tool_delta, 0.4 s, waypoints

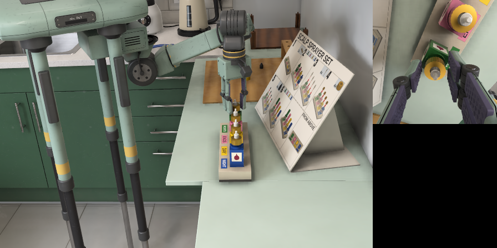R 107 571 1273, 0 100 0, -93 0 -36, 37. Base. Camera 1585, -3 44 90, 100 7 0

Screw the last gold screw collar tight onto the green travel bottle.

R500500499500500450500 B500500500
